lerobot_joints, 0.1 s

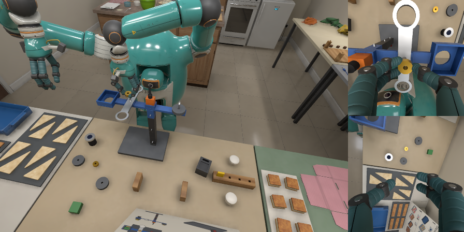R joints 112 101 -64 115 116 -104 44, 340 -346 428, 21 1 -98, 98 1 21, 38, tips 0 -28 145, 12 27 147, -12 27 147. L joints 142 27 -95 91 137 -77 156, 309 -103 351, -1 1 -100, -28 -96 -1, 16, tips 0 18 144, 12 -14 146, -12 -17 146. Torso joints 486. Base. Camera 870 26 805, -68 8 -73, 7 100 4
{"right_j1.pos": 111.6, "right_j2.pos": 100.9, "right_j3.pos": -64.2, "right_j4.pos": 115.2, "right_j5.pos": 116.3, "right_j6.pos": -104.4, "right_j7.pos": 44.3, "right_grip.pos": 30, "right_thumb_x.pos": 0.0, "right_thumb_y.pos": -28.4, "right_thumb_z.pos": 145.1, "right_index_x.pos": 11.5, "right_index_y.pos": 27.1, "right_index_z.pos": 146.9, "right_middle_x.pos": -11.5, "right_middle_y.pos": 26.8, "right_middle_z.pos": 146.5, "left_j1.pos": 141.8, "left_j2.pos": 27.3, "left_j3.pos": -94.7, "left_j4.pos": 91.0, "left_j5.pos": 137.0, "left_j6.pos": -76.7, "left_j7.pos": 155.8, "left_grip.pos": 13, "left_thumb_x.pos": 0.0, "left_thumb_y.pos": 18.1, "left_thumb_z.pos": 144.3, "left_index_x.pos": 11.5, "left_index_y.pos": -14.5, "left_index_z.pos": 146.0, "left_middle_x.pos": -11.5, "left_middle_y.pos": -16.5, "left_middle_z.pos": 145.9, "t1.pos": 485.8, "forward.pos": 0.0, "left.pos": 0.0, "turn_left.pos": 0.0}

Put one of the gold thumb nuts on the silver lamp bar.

{"right_j1.pos": 111.6, "right_j2.pos": 101.0, "right_j3.pos": -64.1, "right_j4.pos": 115.2, "right_j5.pos": 116.4, "right_j6.pos": -104.4, "right_j7.pos": 44.3, "right_grip.pos": 31, "right_thumb_x.pos": 0.0, "right_thumb_y.pos": -28.3, "right_thumb_z.pos": 145.7, "right_index_x.pos": 11.5, "right_index_y.pos": 27.0, "right_index_z.pos": 146.8, "right_middle_x.pos": -11.5, "right_middle_y.pos": 27.1, "right_middle_z.pos": 146.5, "left_j1.pos": 141.4, "left_j2.pos": 27.2, "left_j3.pos": -94.8, "left_j4.pos": 91.4, "left_j5.pos": 136.6, "left_j6.pos": -76.1, "left_j7.pos": 156.0, "left_grip.pos": 1, "left_thumb_x.pos": 0.0, "left_thumb_y.pos": -3.1, "left_thumb_z.pos": 134.4, "left_index_x.pos": 11.5, "left_index_y.pos": 1.9, "left_index_z.pos": 139.0, "left_middle_x.pos": -11.5, "left_middle_y.pos": 0.3, "left_middle_z.pos": 139.0, "t1.pos": 485.9, "forward.pos": 0.1, "left.pos": 0.1, "turn_left.pos": 0.0}
